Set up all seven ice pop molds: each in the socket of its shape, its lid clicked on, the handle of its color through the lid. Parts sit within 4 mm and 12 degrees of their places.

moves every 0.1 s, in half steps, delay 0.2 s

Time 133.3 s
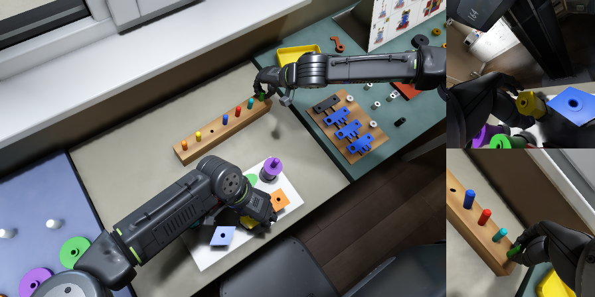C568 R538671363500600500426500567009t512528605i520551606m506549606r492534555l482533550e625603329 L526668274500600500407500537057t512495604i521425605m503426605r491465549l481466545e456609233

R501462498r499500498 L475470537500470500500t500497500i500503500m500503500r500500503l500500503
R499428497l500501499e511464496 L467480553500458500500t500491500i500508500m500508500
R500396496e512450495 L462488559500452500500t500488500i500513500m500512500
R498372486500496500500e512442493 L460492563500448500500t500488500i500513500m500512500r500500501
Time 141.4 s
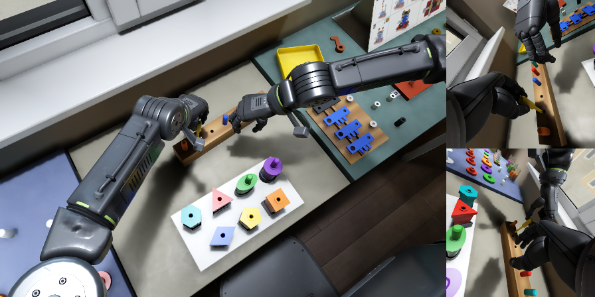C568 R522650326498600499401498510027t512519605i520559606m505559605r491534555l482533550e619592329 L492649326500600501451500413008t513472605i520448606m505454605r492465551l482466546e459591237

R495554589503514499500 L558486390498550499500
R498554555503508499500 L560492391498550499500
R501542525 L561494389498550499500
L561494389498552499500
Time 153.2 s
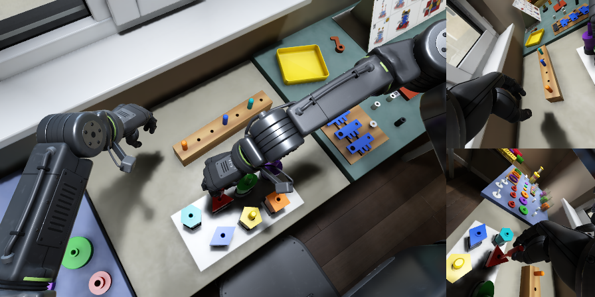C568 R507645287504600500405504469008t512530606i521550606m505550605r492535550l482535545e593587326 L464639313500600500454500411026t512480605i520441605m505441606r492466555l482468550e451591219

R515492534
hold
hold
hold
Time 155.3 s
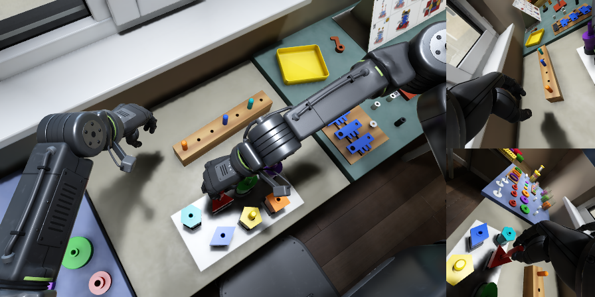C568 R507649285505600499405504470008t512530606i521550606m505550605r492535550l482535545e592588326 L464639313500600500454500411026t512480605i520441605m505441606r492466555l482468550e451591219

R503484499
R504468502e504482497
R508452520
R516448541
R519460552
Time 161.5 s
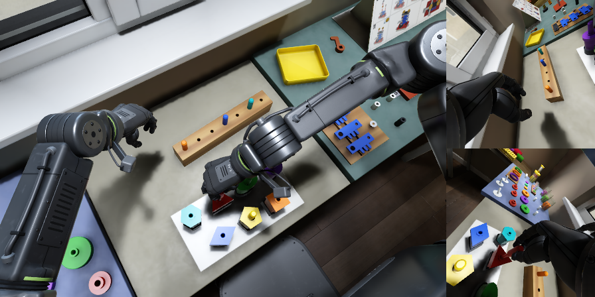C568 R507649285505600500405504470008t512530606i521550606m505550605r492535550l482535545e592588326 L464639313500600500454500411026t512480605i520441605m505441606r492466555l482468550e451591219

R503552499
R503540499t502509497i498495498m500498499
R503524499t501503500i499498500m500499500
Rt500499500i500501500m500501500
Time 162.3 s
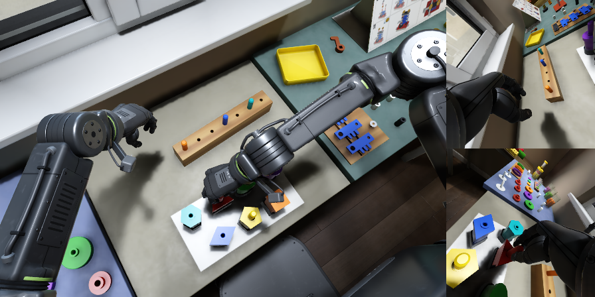C568 R507660285505600500405504470011t512528606i521552606m505551606r492535550l482535545e590593326 L464639313500600500454500411026t512480605i520441605m505441606r492466555l482468550e451591219

Rt500490499i499508499m500510500r500499502
Rt500492499i499506499m500507500r500499504
Rt500496499i499503500m500503500l500500501
Rm500499500r500501503l500500501
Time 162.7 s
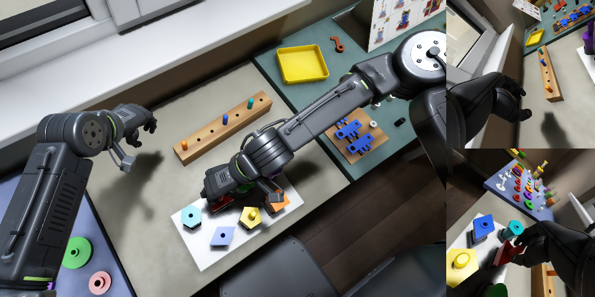C568 R507660285505600500405504470020t512523605i521556606m505557606r492534551l482534546e590593326 L464639313500600500454500411026t512480605i520441605m505441606r492466555l482468550e451591219

Rr500500502l500500501
Rl500500501
Rl500500501
Rl501499502
hold
Rl500499501
R501498498l500499501
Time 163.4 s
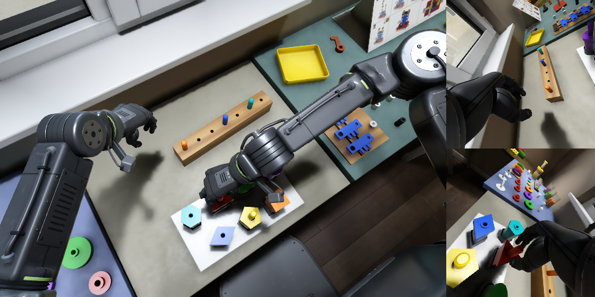C568 R507660285505600500405504470027t512519604i520559606m505559606r492534555l482534549e590593326 L464639313500600500454500411026t512480605i520441605m505441606r492466555l482468550e451591219

R501496498
R501484498
R500468500
R503438508500504500500
R505418522500508500500
R509430555501516503500
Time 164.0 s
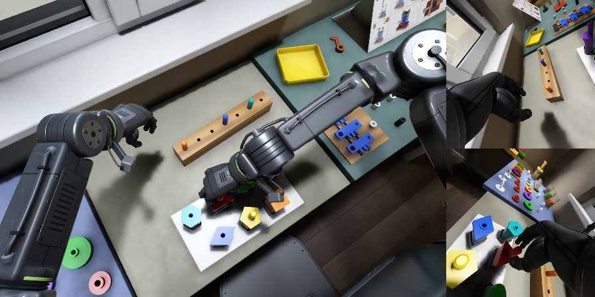C568 R507658285505600500405504470027t512519604i520559606m505559606r492533555l482533550e590592326 L464639313500600500454500411026t512480605i520441605m505441606r492466555l482468550e451591219

R510460589501522503500e549484509
R513498615501530503500
R514524627501532503500
R515538628501534503500
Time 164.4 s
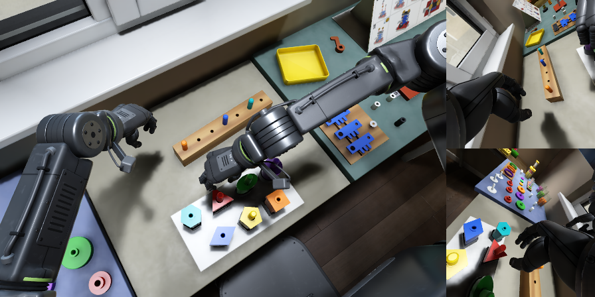C568 R507648292504600500403504477027t512519604i520559606m505559606r492533555l482533550e595587327 L464639313500600500454500411026t512480605i520441605m505441606r492466555l482468550e451591219

R515544628503534504500
R514544627504534502500e525528508
R514544627504532502500e515524505
R513542624504532502500e513526504
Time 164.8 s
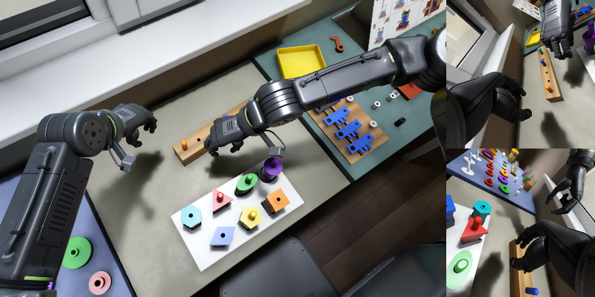C568 R509652313502600499400502495027t512519604i520559606m505559606r492533555l482533550e603591329 L464639313500600500454500411026t512480605i520441605m505441606r492466555l482468550e451591219

R512540617503530504500e507528504
R510532594501526503500
R510524567501518503500
R507512537502510501500
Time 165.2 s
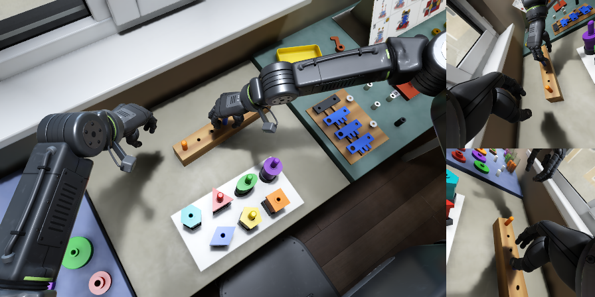C568 R511659333501600500401501513027t512519604i520559606m505559606r492533555l482533550e606595330 L464639313500600500454500411026t512480605i520441605m505441606r492466555l482468550e451591219

R504504515
hold
hold
hold
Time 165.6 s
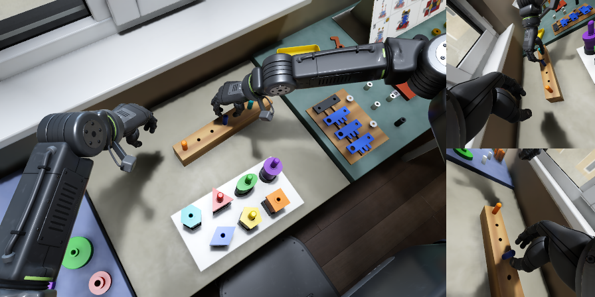C568 R512663342500600500402500521027t512519604i520559606m505559606r492533555l482533550e606598330 L464639313500600500454500411026t512480605i520441605m505441606r492466555l482468550e451591219

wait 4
R498506499 L506486501
R496516500 L515480505
R496532500 L539498515
R497542501t500503500i500496500m500497500 L565528527
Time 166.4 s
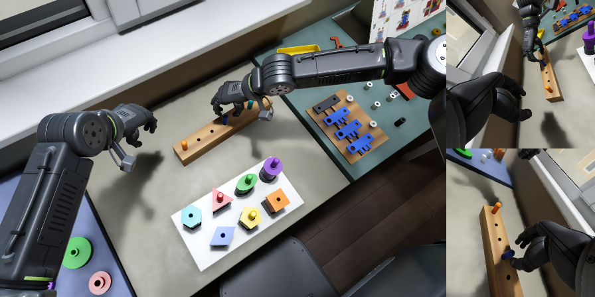C568 R511663342500600500402500521027t512519604i520559606m505559606r492533555l482533550e606598330 L464639313500600500454500411026t512480605i520441605m505441606r492466555l482468550e451591219

R500542500t500505500i500494500m500494500 L583562534
R503536499i500494500 L589582537e519518556
Rt500504500i500494500m500494500 L576598531e518528554
Rt500504500i500494500m500494500 L558602522e517536548
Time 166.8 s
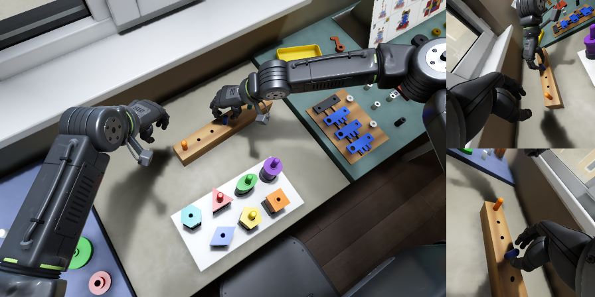C568 R510669342500600500402500521022t512522604i520556606m505557606r492533555l482533550e604601330 L472641317500600500454500411026t512480605i520441605m505441606r492466555l482468550e452591223

Rt500504500i500494500m500494500 L537590511e511538532
R501500498t500504500i500493500m500494500 L518568504e507532521
Rt500499500i500498499m500494499 L507540499
Rt501505499i499497499m500498499 L503518499
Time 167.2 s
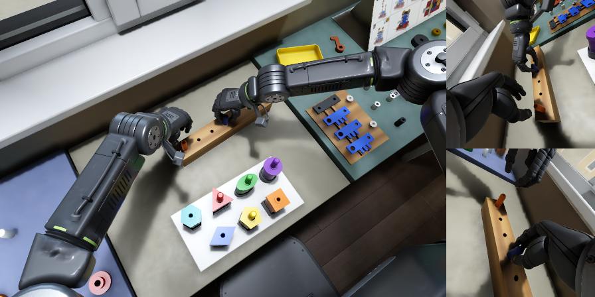C568 R511671342500600500402500521011t512526605i520550606m505549606r492533555l482533550e604602330 L482657321500600499454499411026t512480605i520441605m505441606r492466555l482468550e455596231

Rt501508497i499497498m500498498r500500498l500500498
R501498498
R501484498t501509498i499496499m500497499r500500497l501500498
R501464498t501507499l501500498
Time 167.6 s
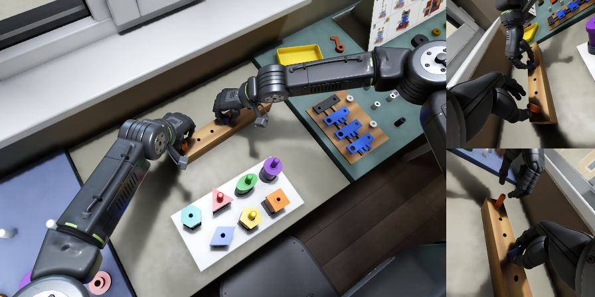C568 R511671342500600500402500521009t512526605i520548606m505548606r492533555l482533550e604602330 L483663321500600500454500411026t512480605i520441605m505441606r492466555l482468550e455598232

R501430498r500500498
R502400496e510450498
R503378490
R503368481m500496498r500501498l500501499
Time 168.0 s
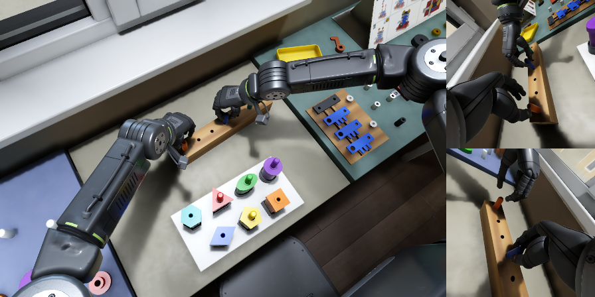C568 R511667343500600500402500521009t512526605i520548606m505548606r492533552l483533547e604601330 L483663322500600500454500411026t512480605i520441605m505441606r492466555l482468550e455598232

R501374456500496500500
R502386432500492500500
R502412401500490500500e505446489
R503438381500488500500e499450488
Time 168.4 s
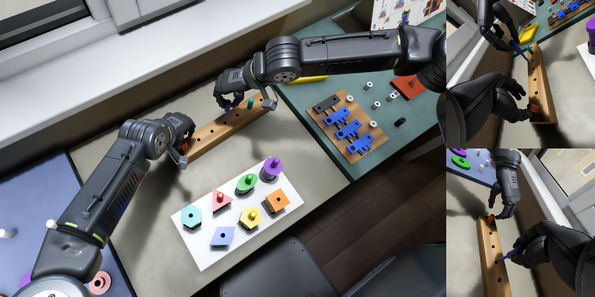C568 R511647340500600500402500521009t512526605i520548606m506548606r492534550l482534546e607591329 L483663321500600500454500411026t512480605i520441605m505441606r492466555l482468550e455598232

R502460368498486499500e493456488
R503474361498486499500
R502480359498484499500
R503482357498484499500
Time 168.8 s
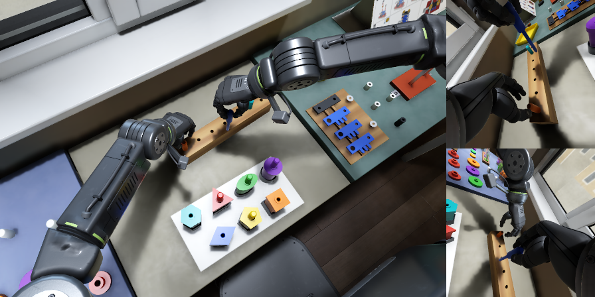C568 R511635323500600501401500515009t512526605i520548606m506548606r492534550l482534546e608582327 L483662321500600500454500411026t512480605i520441605m505441606r492466555l482468550e455598232

R503482357500484500500
R503484357500486500500e455466483
R503486357500486500500e446464478
R503492361498486499500e441468475
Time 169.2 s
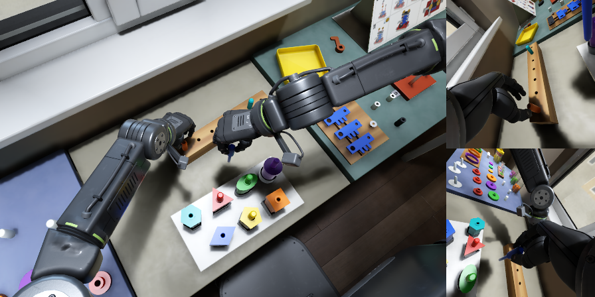C568 R511632301500600501400500506009t512526605i520548606m506548606r492534550l482534546e604577325 L483663321500600500454500411026t512480605i520441605m505441606r492466555l482468550e455598232

R503518375498486499500e436486480
R504544397497488501500e436506484
R503558430
R503556462
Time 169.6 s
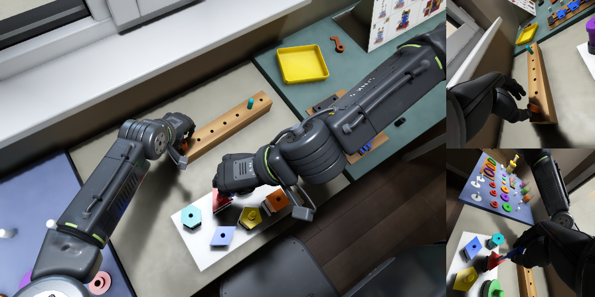C568 R511631279500600501400500499009t512526605i520548606m506548606r492534550l482534546e595571321 L483663321500600500454500411026t512480605i520441605m505441606r492466555l482468550e455598232

R503536484
hold
R503506499
hold
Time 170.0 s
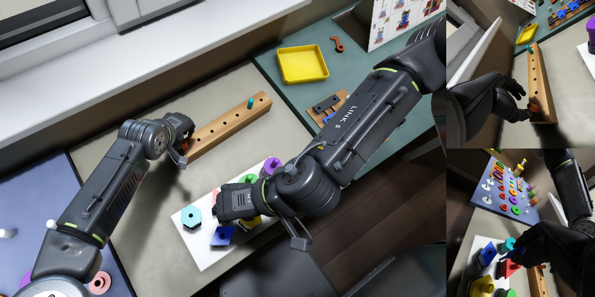C568 R511640270500600500400500496009t512526605i520548606m506548606r492534550l482534546e588575321 L483663321500600500454500411026t512480605i520441605m505441606r492466555l482468550e455598232

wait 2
R503498499
hold
R504498500
hold
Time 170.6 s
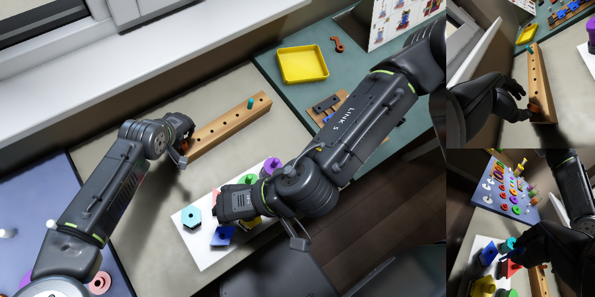C568 R511640270500600500400500496009t512526605i520548606m506548606r492534550l482534546e588575321 L483663321500600500454500411026t512480605i520441605m505441606r492466555l482468550e455598232

hold
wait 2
R495506487 L498506499
R490512475 L496516500
R484520463498500499500 L496532500
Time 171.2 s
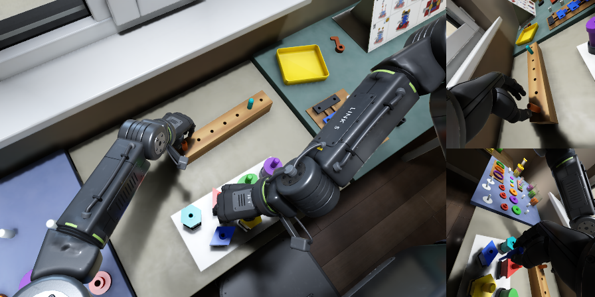C568 R512640270500600500400500496009t512526605i520548606m506548606r492534550l482534546e588575321 L483663321500600500454500411026t512480605i520441605m505441606r492466555l482468550e455598232

R482522460 L497542501t500496500i500503500m500503500
R486522469498500499500 L500542500t500494500i500505500m500506500
R494520481 L502534501t500494500i500505500
R500518491 L503522499t500494500i500506500m500506500
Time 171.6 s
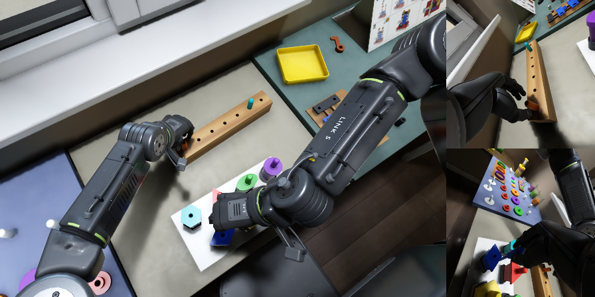C568 R509643266500600499400500496009t512526605i520548606m506548606r492534550l482534546e583577319 L482667322500600500454500411025t512480605i520441605m505442606r492466555l482468550e455601233

R504518497 Lt500494500i500506500m500506500
R503518499 Lt500495500i500506500m500506500
R503518499 Lt500499500i500501500m500506500
R503514499 Lm500506499
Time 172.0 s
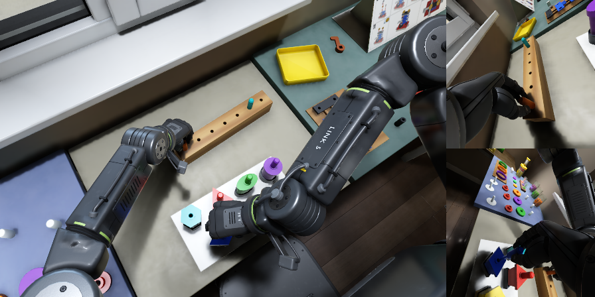C568 R508646263501600499400501495009t512526605i520548606m506548606r492534550l482534546e579579319 L482671322500600500454500411011t512473605i520448606m505449606r492466555l482468550e456603233

Lt501493498i499504499m500502499
Lt501490497i499505498m500501498r500500498l500500498
Lt500491498i500504499
Lt500493498r500500497
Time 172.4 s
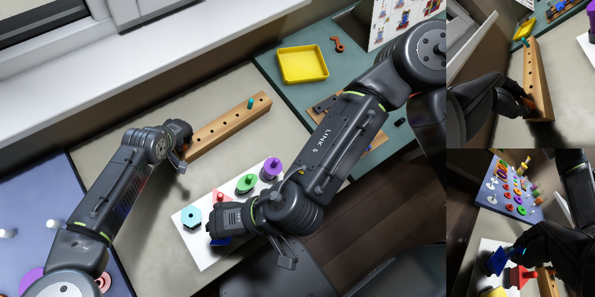C568 R508649263501600499400501495009t512526605i520548606m506548606r492534550l482534546e579581319 L482671322500600500454500411009t513473605i520449606m505453606r492466555l482468550e456603233

Ll501499498
Lt501494498m500503499
hold
R503506499 Lr500499499l500499499
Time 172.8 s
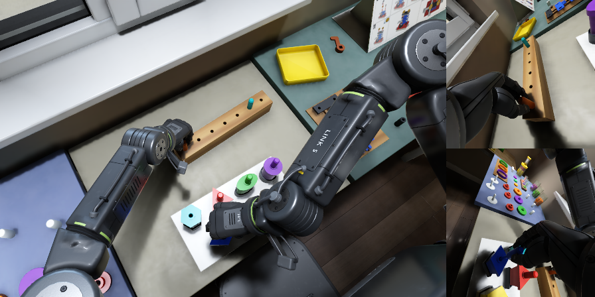C568 R508649263501600499400501495009t512526605i520548606m506548606r492534550l482534546e579581319 L482671322500600500454500411008t512471605i521449606m505452605r492466553l482467548e456603233

R503518499
R503536499t501508498i500497499m499497499r500501499l500500499e490522502
R501552498
R501556498
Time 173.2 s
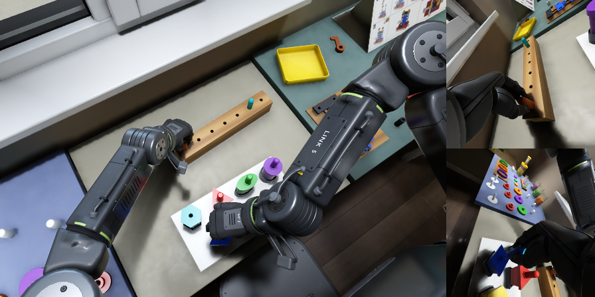C568 R508651263501600499400501495009t512526605i520548606m506548606r492534550l482534546e579582319 L482671322500600500454500411008t512472605i521449606m506452605r492466551l482466546e456603233

R503548499
R503532499t501504499i499498499m500498499
R503516499500500500500t500499500i499500500m501500500 Lt502493499i499505499
Ri500501500m500501500
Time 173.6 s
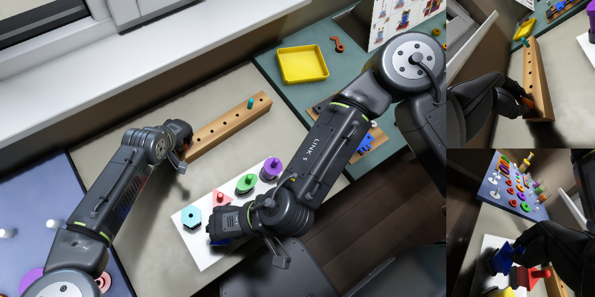C568 R508659263501600499400501495009t513527605i521548606m505548606r492535549l482534545e576588320 L482671322500600500454500411008t512472605i521449606m506452605r492465551l482466546e456603233

Rt500498500i500502500m500502500
Rt500498500i500502500m500503500
Rt500497500i500503500m500503500
Rt500493500i500510500m500509500r500500502l500500501
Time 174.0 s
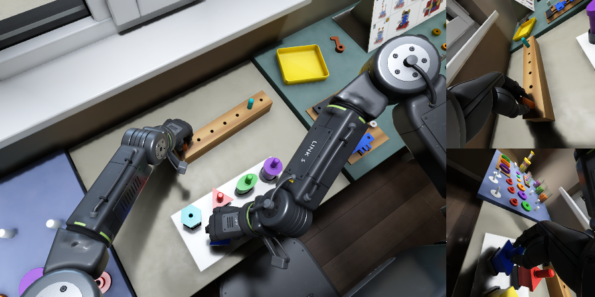C568 R508660263501600499400501495012t512525605i521550606m505549606r492535549l482534545e576590320 L482671322500600500454500411008t512472605i521450606m506452605r492465551l482466546e456603233

Rt500495499i500509499m500508499r500500503
Rt500498499l501498503
Ri499502500r499500503 Lt502493498i498505498r499500499
Rt500501500
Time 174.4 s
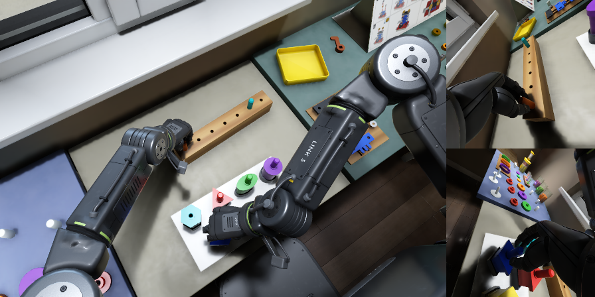C568 R508660263501600499400501495026t512519605i520558606m505557606r492535551l482534546e576590320 L482671322500600500454500411008t512472605i521450606m506452606r492465551l482466546e456603233

Ri500499500r500500502l500500501 Lt503492498l500500499
Rl500500501
Rr500500501
R504498500l500500501
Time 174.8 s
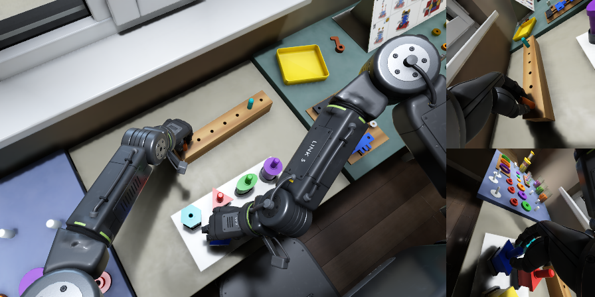C568 R508660263501600499400501495026t512520604i520559606m505559605r492535554l482532548e576590320 L482671322500600500454500411008t513472605i520450606m506452605r491466551l482466546e456603233

Rr500499501
R504492500 Lt502492497r500499499
R504478500l500501501
R505452504500502500500
